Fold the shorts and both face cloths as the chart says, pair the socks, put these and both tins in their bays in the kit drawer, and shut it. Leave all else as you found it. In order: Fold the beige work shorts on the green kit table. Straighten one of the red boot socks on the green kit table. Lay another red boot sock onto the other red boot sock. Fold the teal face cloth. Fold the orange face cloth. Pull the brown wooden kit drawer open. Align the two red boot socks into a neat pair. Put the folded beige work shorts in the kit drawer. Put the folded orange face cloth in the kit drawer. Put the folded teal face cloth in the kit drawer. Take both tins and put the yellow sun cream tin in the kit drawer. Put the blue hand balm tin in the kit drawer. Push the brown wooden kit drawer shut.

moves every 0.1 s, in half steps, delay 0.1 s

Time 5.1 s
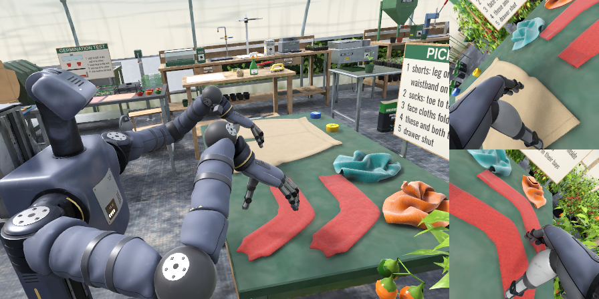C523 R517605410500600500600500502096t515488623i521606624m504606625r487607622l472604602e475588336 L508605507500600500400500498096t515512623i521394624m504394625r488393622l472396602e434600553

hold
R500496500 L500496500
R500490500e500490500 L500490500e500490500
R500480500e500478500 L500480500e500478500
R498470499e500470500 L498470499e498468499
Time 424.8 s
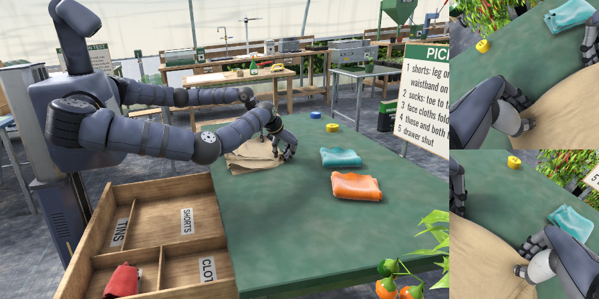C523 R543620516483597519595512528013t516526625i521557626m504552626r487549622l472550609e477575436 L536620558490597477401488494017t516478625i522446627m504447627r487449623l473450609e440572590

Rt501521495i499489497m501495497r500499500 Lt500481497i499509497m500505497
Rt502530490i499485494m501492495 Lt501470492i498514494m501508495
Rt502530488i499485493m501491495 Lt502464488i498518492m501510495
Rt502529488i499484493m501490495 Lt502466487i498518492m501511495
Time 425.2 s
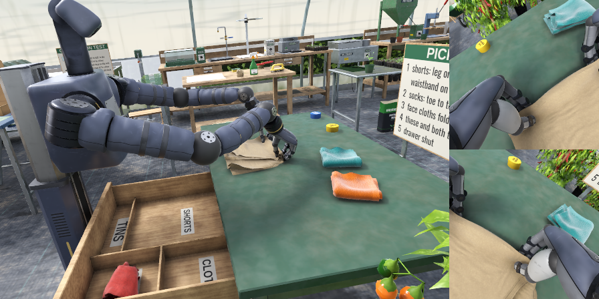C523 R542620516483597519595512528005t517533624i521554625m504552626r487548622l472549609e477575436 L536620558490597477401488494005t517470624i521450625m504450625r487451622l473451609e440572590

Lt501471489
Rm500490495
Rm499489495 Lt502471489i500518492m500509496
Rm500489495 Lt502470488m500510495
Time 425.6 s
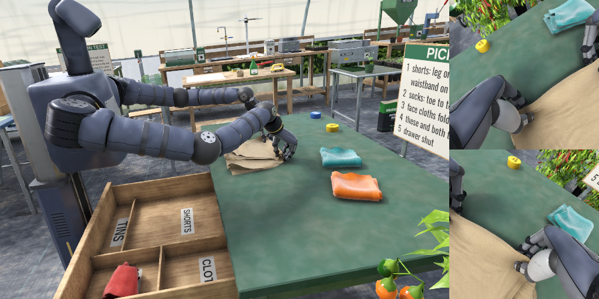C523 R542620515483597519595512528004t518533624i525553625m504552626r487549622l472549609e477575436 L536620558490597477401488495003t517468624i519450626m504451625r487452622l473451609e439572590

Rt500529488 Li499519491
Ri495484494
hold
Ri495483493m500489495 Lt501469488m503509496
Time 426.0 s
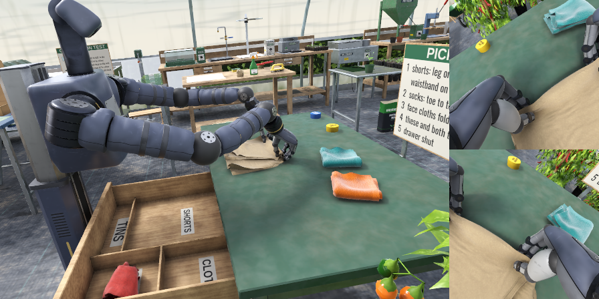C523 R543620515483597519595512528004t518534624i523554626m505551626r487548622l472549609e477575436 L536620558490597477401488494003t518468624i522450626m502452625r487452622l473451609e439572590

R498502499t500528488i497481492 L497500501
R495490497m501488494 L495490502
R496480496t501527489 L492482503m501510495
R496476496 L493476501
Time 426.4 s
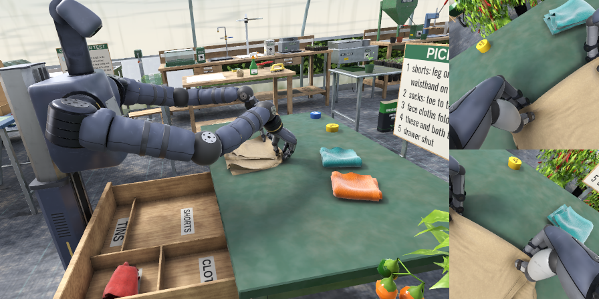C523 R542619516482597518595512528001t518537623i516555626m503550626r487548622l472549609e477575436 L535619558489597477401488494002t518468625i523450626m504451626r487452622l473451609e439571591

R496474496 L493474501
R496474496i503479492 L495474502
R496482496t500527488m501489494 L495480502
R497492496 L497490501
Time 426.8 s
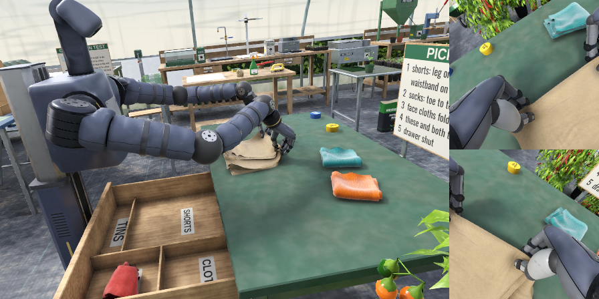C523 R541614515483597518595512528001t520537624i521555627m504550627r487548622l472549609e478574434 L534614558489597477401488494002t518468625i523450626m502452626r487453621l473451609e438570592

Rm500488494 Lt499477492i497514494m503507496
Lt499484496i497510496m502505498
Lt499484495
Rt497529487 Li498511496m501505497
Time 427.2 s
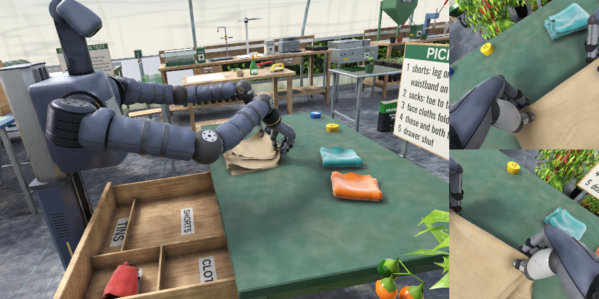C523 R541613515483597518595512528002t522536624i524554627m505551627r487548622l472549609e478573434 L534613558489597477401488494003t518468625i521449626m503452626r487453621l473451609e438569593

R500498500
Lt499483495
hold
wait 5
R500498500 L500496500e499492502
